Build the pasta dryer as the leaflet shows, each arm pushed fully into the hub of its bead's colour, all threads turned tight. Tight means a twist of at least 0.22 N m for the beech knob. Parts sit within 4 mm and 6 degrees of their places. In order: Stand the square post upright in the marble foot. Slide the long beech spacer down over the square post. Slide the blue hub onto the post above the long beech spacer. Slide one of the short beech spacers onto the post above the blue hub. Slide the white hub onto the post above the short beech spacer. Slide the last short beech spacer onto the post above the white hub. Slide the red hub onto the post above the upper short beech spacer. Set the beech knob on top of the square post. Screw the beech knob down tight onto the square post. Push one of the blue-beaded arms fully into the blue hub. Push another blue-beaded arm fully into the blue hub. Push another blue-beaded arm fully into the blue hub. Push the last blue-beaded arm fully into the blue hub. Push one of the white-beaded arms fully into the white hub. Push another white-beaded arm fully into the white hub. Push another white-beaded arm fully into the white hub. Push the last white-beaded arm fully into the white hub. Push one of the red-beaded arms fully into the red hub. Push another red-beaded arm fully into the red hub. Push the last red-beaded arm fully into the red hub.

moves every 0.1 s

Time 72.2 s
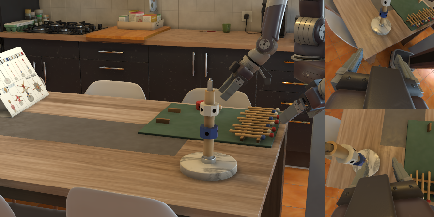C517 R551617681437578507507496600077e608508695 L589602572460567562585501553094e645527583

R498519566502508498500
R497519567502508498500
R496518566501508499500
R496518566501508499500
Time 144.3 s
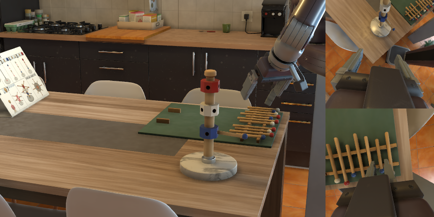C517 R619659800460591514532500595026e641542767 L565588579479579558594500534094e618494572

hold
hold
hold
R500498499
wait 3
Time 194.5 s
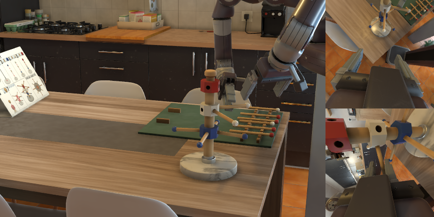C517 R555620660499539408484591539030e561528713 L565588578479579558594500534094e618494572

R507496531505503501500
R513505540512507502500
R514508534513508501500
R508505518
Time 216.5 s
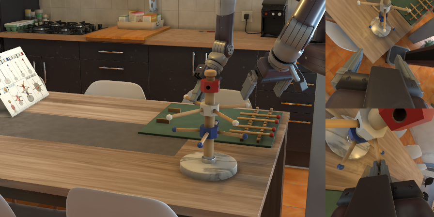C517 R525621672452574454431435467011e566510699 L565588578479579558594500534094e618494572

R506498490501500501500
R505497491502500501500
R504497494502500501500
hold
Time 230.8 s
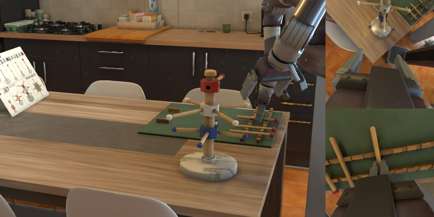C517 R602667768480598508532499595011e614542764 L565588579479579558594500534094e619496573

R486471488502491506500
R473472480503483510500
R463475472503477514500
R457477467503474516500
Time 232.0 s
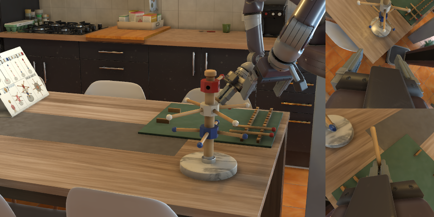C517 R552636728433568470439471573011e592528749 L565588579479579558594500534094e619496573

R461473461504472519500
R463473461504473518500
R464473460504472518500
R465473460504472518500
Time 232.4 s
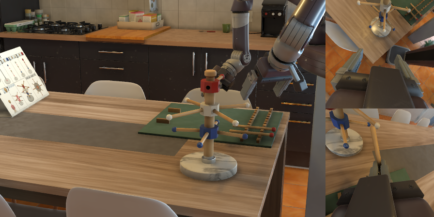C517 R536625712434554447425449542011e581526740 L565588579479579558594500534094e619496573

R465473460504472519500
R466474459504472519500
R469475459504473518500
R470475459505473518500
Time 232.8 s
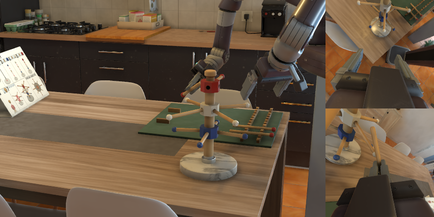C517 R521615695447542426431428508011e572525729 L565588579479579558594500534094e619496573

R471477459505473518500
R472479458505473518500
R474480458505474518500
R476481459505474518500
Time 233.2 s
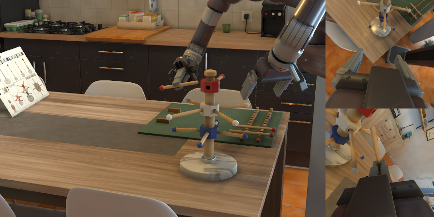C517 R509606678469538413454414478011e564527718 L565588578479579558594500534094e619495573

R480484463505477516500
R484486467504480515500
R489488472504484512500
R494491477503487510500
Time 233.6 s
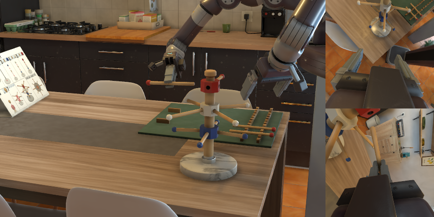C517 R502602664487540409480409463011e560530708 L565588578479579558594500534094e619495573

R504494483502492506500
R511497488501495503500
R510498495
R505498499500499501500
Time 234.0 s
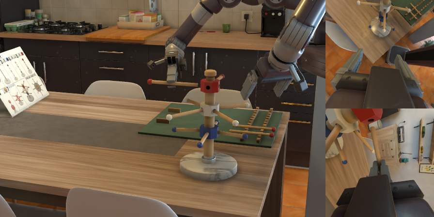C517 R505601660491541409486409460011e559529705 L565588578479579558594500534094e619495573

R502499500
hold
hold
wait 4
R502498500
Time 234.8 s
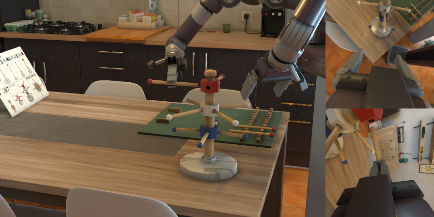C517 R505601660491541409487409460011e559529705 L565588578479579558594500534094e619495573

hold
hold
hold
R506499500
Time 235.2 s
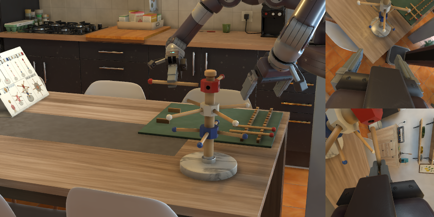C517 R505600660491541409487409460011e559528705 L565588578479579558594500534094e619495573

R510499499
R511498498
R511498497
R512499496
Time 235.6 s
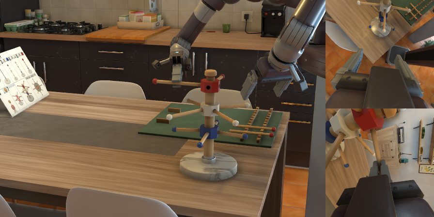C517 R510600659490541409487409460011e561525705 L565588578479579558594500534094e619495573

R513499496
R513497497501499501500
R511496497501499502500
R507497498
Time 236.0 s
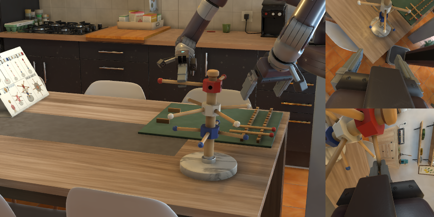C517 R514599658490542410489409459011e562522704 L565588578479579558594500534094e619495573

R504498499500500501500
hold
hold
hold
R502499499500500500519
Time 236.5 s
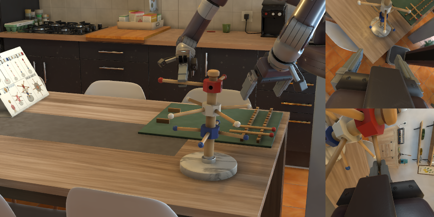C517 R514599658490542410489409459011e563521704 L565588579479579558594500534094e619495573

hold
R502499500
hold
R500497507
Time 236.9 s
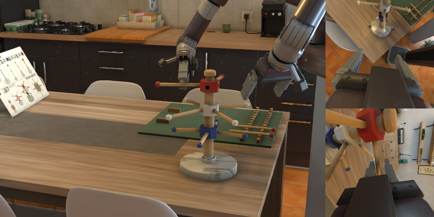C517 R514599658490542410489409459030e563521704 L565588578479579558594500534094e619495573

R500492518
R503494529499505496500
R507503536498513491500
R510514539498521487500
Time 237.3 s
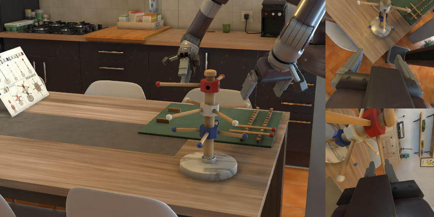C517 R516599671482541411476410463030e565519711 L565588578479579558594500534094e619495573

R512521539498525484500
R514524538498527483500
R516525537497528482500
R518525536497528482496
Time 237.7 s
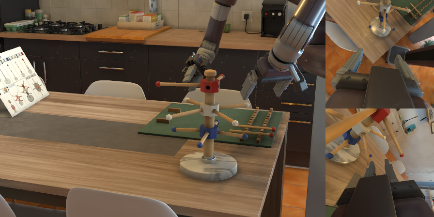C517 R522610687458545421443419484028e570520721 L565588578479579558594500534094e619496573

R520525534498527482500
R522524531498527482500
R524523529498528482500
R526523528498528482500e508500515 Le499501500
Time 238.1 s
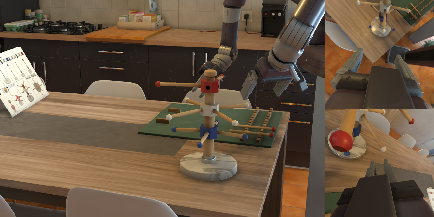C517 R531621701443555439424438516026e575521729 L565588579479579558594500534094e619496573

R528523527498527482500
R529523527498527482500
R530523527497528481500
R531521526498528481500
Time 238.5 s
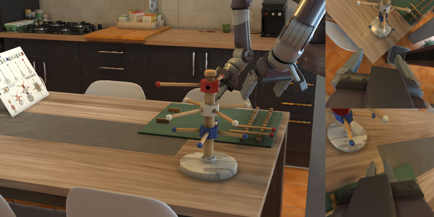C517 R544631712439569461423460550026e579522735 L565588579479579558594500534094e619496573

R532521525498528481500
R534521524498528482500
R535521524498528482500
R535520524499528481500
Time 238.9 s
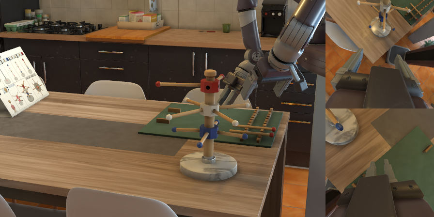C517 R558640723447583481443481580026e583523739 L565588578479579558594500534094e619496573

R536520524499528481500
R536520522499528482500
R536519521499528482500
R537518521498528482500
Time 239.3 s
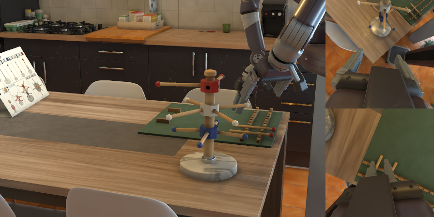C517 R574649732466594496477496597026e586525741 L565588578479579558594500534094e619496573

R537517520498528482500
R535515518499527483500
R531513516499525485500
R526511513499521487500
